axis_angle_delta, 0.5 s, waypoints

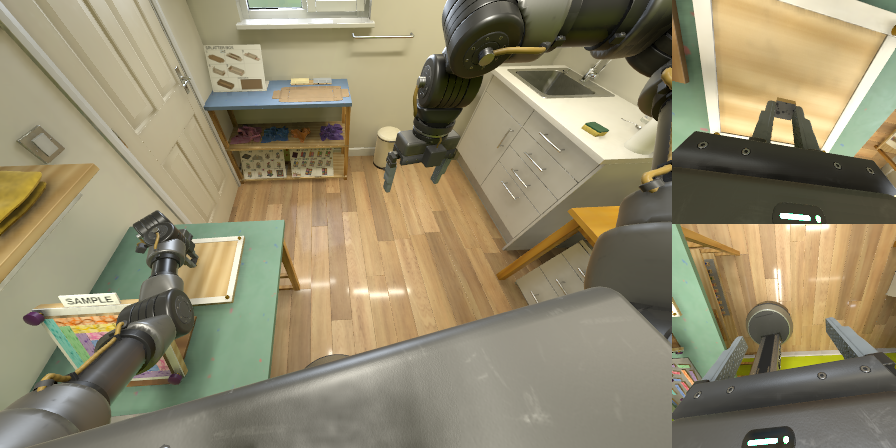R 457 -280 456, 0 0 -100, 0 -100 0, 110. L 608 396 85, 0 -1 -100, 99 -16 0, 25. Base. Head -14 53. Camera 122 -17 813, 58 -14 -80, -24 -97 0

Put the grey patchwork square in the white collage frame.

right position: 0.0 0.0 0.0
left position: 0.2 -0.1 -4.9; rotation: 0.53 -0.84 -0.11 0.3; gripper: 1.9
base: 0.0 0.0 0.0
